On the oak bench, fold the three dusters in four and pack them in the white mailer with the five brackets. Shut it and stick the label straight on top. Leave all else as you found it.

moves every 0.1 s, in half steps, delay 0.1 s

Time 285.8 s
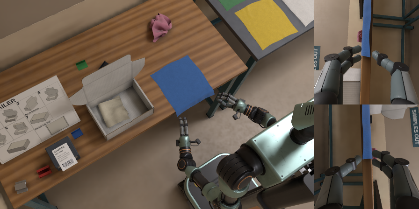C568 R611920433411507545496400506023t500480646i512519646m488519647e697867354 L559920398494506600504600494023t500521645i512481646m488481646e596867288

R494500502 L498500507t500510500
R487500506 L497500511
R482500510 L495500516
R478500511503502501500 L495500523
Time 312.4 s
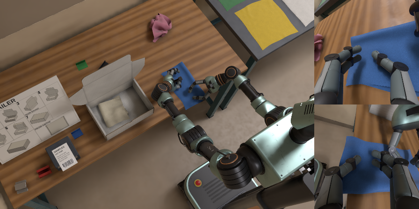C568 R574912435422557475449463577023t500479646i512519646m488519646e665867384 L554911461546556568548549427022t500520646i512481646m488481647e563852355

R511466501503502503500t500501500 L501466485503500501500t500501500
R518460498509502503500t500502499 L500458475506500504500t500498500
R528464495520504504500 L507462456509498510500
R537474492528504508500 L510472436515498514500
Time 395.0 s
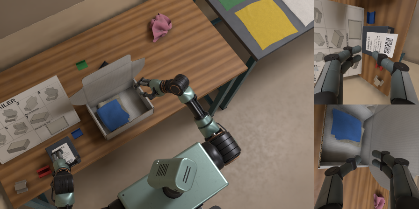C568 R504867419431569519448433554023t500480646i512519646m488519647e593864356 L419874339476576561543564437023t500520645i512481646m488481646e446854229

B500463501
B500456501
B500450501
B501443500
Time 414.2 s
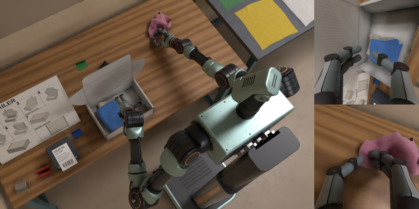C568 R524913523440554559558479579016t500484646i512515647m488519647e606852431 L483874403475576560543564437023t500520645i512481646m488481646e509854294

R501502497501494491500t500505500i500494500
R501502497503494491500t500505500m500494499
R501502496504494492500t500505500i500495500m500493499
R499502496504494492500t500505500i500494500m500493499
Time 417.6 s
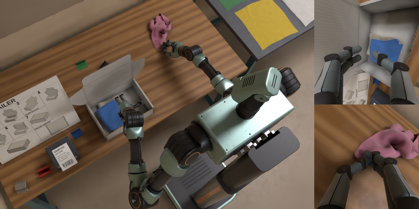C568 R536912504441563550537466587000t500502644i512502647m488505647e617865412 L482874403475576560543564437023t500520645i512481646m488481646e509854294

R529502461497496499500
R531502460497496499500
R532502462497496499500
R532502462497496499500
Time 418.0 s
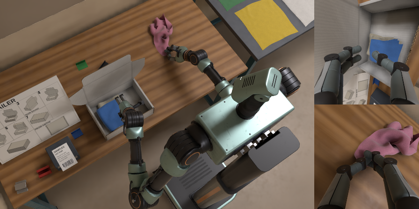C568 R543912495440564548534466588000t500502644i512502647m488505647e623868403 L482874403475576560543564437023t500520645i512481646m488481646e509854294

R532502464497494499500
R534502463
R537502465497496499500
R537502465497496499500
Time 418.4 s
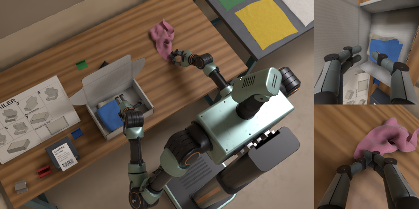C568 R549912488439565545531467589000t500502644i512502647m488505647e629869396 L482874403476576560543564437023t500520645i512481646m488481646e509854294

R535502465497496499500
R536502467497496499500
R534502470497496499500
R532502470497496499500
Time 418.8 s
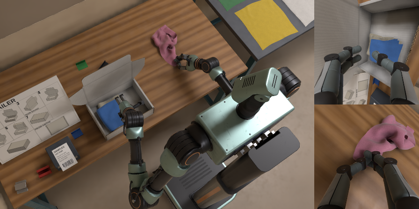C568 R556912482439566543528468590000t500502644i512502647m488505647e636870390 L482874403475576560543564437023t500520645i512481646m488481646e509855294

R526502477499496498500
R518502484
R512502492
R507502496
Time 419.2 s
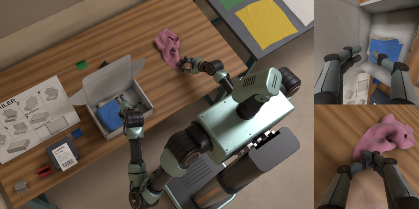C568 R559912478438567542526467591000t500502644i512502647m488505647e639870387 L482874403475576560543564437023t500520645i512481646m488481646e509855294

hold
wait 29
B497498500
B488492500
B475484500
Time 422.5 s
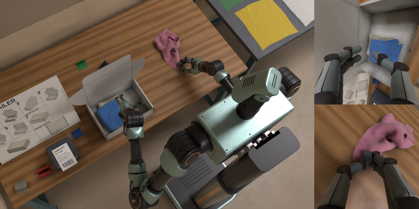C568 R561912478438567542526467591000t500502644i512502647m488505647e641870387 L483874403476576560543564436023t500520645i512481646m488481646e511854293

B463476500
B455471501
B449467501
B448466501
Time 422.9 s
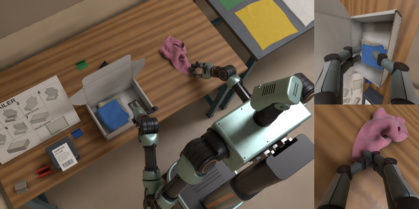C568 R578912470438567542526467591000t500502644i512502647m488504647e655870380 L501873395475576560543564437023t500520645i512481646m488481646e524854287

B450467500
R498502501497500499500 B456472500
B464477500
B474484501
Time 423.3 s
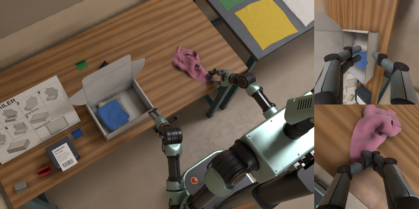C568 R602912460438567541526468591000t500502644i512502647m488504647e681870370 L525873385475576560543564437023t500520645i512481646m488481646e551855276

B487492501
hold
hold
hold
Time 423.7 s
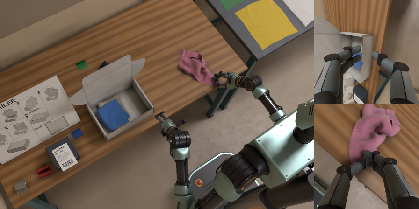C568 R605912458438567541526468591000t500502644i512502647m488504646e684870368 L528874383475576560543564437023t500520645i512481646m488481646e554855274

hold
hold
hold
hold
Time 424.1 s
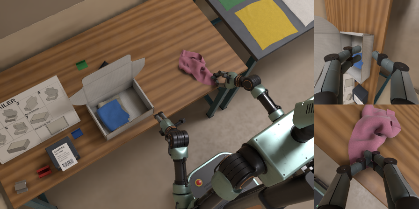C568 R604912458438567541526468591000t500502644i512502647m488504646e684870368 L528874383475576560543564437023t500520645i512481646m488481646e554855274

hold
R502498499
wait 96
R503500497
R505502496
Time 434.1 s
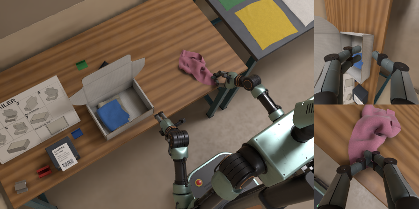C568 R604912458439568541526468591000t500502644i512502647m488504646e684870368 L527874383475576560543564437023t500520645i512481646m488481646e554855274

R510502491
R514502485
R518502479
R522502478
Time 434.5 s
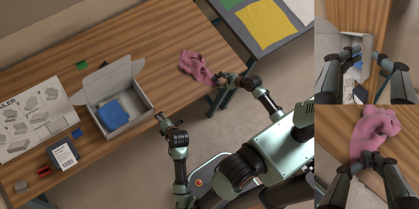C568 R606912457438567541526468591000t500502644i512502647m488504646e685870366 L527874383475576560543564437023t500520645i512481646m488481646e554855274

R522502478
R520502479
R516502484
R513502487
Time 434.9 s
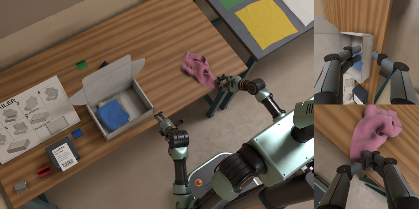C568 R609912453438567541526468591000t500502644i512502647m488504646e689869362 L527874383475576560543564437023t500520645i512481646m488481646e554855274

hold
hold
hold
hold
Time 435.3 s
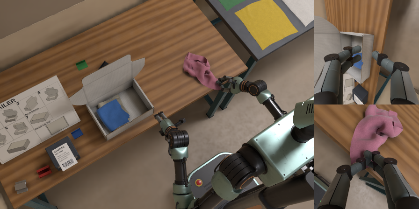C568 R611912451438567541526468591000t500502644i512502647m488504646e690869361 L527874383475576560543564437023t500520645i512481646m488481646e554855274

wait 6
R505492496m500485492
R506484494500500500500t500507494i500491494m500493495
R506472494504498501500t500486500i500511499m500510499
R507470489511496501500t500471501i500526500m500522500
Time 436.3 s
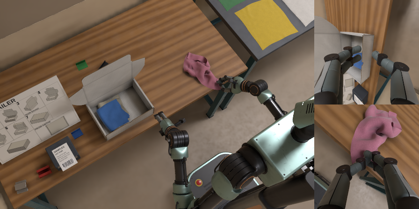C568 R611911451438567541526468591000t500500644i512502647m488504646e690869360 L527874383475576560543564437023t500520645i512481646m488481646e554855274

R510474486523494499500i500522500m500520501
R514484485530490496500t500478502i500520501m500519501
R518490484535488497500
R518492486535488499500
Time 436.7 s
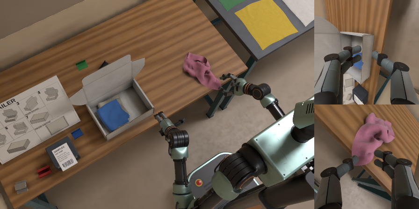C568 R613906448437561548520452586037t500472645i512526647m488526646e692867354 L527874383475576560543564437023t500520645i512481646m488481646e554855274

R517494486534488500500
R517496486535488497500
R518498486535488497500
R517500486535490499500
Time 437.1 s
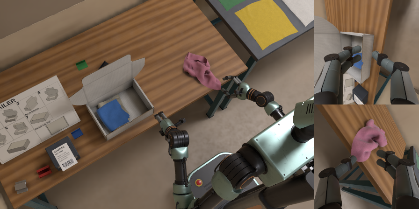C568 R616905445433549556512432572044t500469646i512529647m488530646e697865347 L528874383475576560543564437023t500520645i512481646m488481646e554855274

R518502484535490499500
R519504481533490498500
R517506482528490497500
R514506485525492498500
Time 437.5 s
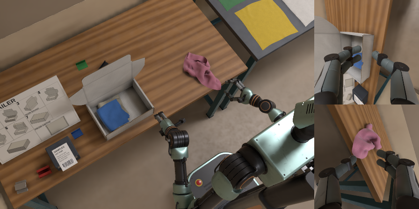C568 R620905442430536561506417555044t500469646i512530647m488530646e702862342 L528874383475576560543564437023t500520645i512481646m488481646e554855274

R515508487523492499500
R513508487523492499500
R511510490523492499500
R510512491523492499500
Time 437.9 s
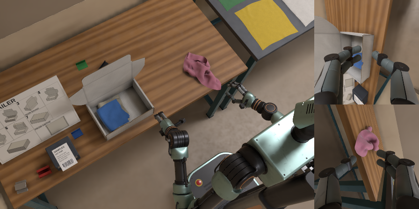C568 R622907439426525562501408539044t500469646i512530647m488530646e706861342 L528874383475576560543564437023t500520645i512481646m488481646e554855274

R508516491527492498500
R506520494530490496500
R506530498533490498500
R503540501531490498500
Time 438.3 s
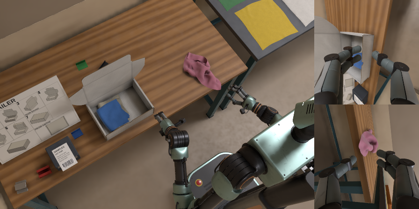C568 R623912438422514561498402520044t500469646i512530647m488530646e707862345 L528874383475576560543564437023t500520645i512481646m488481646e554855274

R503542501525492498500
R503530501516496499500
R502518499508498499500
R500506500504498499500
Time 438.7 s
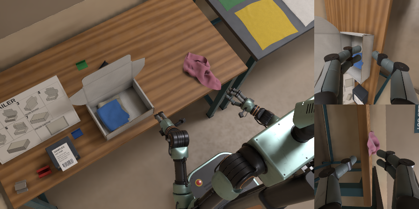C568 R624919438420507560496400506044t500469646i512530647m488530646e704865351 L528874383475576560543564437023t500520645i512481646m488481646e554855274

hold
hold
R498498501500502500500
R492500502500504500500
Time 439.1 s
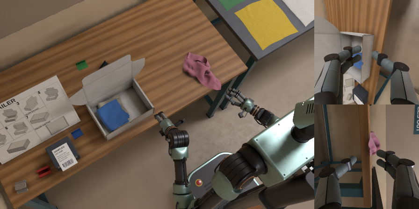C568 R624919438420507559496400506044t500469646i512530647m488530646e704865352 L528874383475576560543564437023t500520645i512481646m488481646e554855274

R483498506500506500500
R475498508500510500500
R470498512500512500500
R467498515500512500500
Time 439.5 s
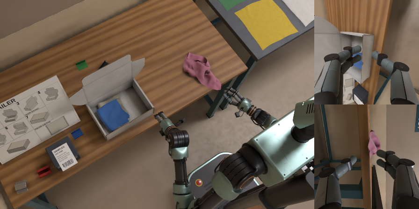C568 R620919440423507564496400506044t500469646i512530647m488530646e700865351 L528874383475576560543564437023t500520645i512481646m488481646e554855274

R466494519500510500500
R469490521500508500500
R478486518
R487482513
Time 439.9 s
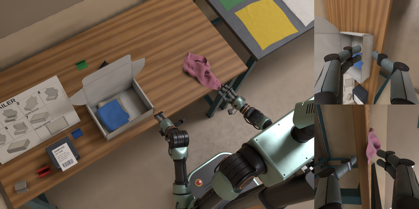C568 R612917444428507569496400506044t500469646i512530647m488530646e692867351 L527874383475576560543564437023t500520645i512481646m488481646e554855274

R496482506
R499486503
R502492499
hold
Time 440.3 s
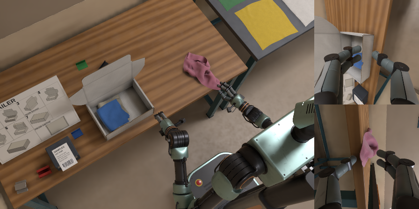C568 R611915445428507569496400506044t500469646i512530647m488530646e692867351 L528874383475576560543564437023t500520645i512481646m488481646e554855274

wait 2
Rt500505500i500495500m500495500
hold
R500500500t500505500i500495500
Rt500505500i500494500m500495500
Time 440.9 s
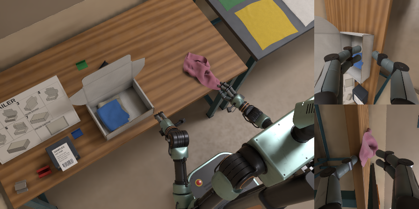C568 R611915445428507569496400506036t500473646i512526647m488526646e692867351 L527874383475576560543564437023t500520645i512481646m488481646e554855274

Rt500505500i500495500m500495500
Rt500505500i500494500
Rt500505500i500494500m500495500
Rt500505500i500494500m500495500
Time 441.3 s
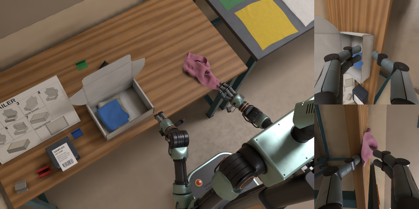C568 R611915445428507569496400506025t500479646i512520647m488521646e692867351 L527874383475576560543564437023t500520645i512481646m488481646e554855274

Rt500505500i500494500
Rt500505500i500494500m500495500
Rt500505500i500494500m500495500
Rt500505500i500494500m500495500
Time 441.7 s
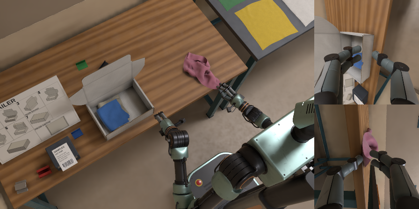C568 R611915445428507569496400506015t500484646i512514647m488517646e692867351 L527874383475576560543564437023t500520645i512481646m488481646e554855274

Rt500505500i500494500m500495500
Rt500505500i500494500m500495500
Rt500505500i500494500m500495500
Rt500505500i500494499m500495500
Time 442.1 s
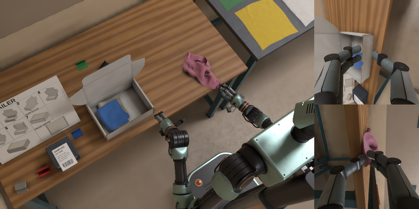C568 R611915445428507569496400506002t500490646i512507647m488511647e692867351 L527874383475576560543564437023t500520645i512481646m488481646e554855274

Rt500505500i500495499m500495500
Rt500506500m500495500
Rt500506499m500494500
Rt500502499m500494500
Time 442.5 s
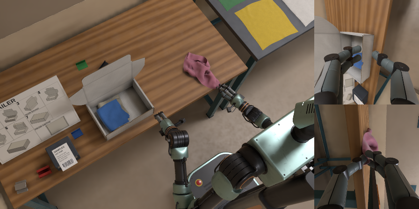C568 R611915445428507569496400506000t500493647i512505648m488507647e692867351 L527874383475576560543564437023t500520645i512481646m488481646e554855274

Rt500508496i500493497m500494497
Rt500516492i500486494m500489494
Rt500524487i500481490m500484490
Rt500524486i500480489m500482490
Rm500483491
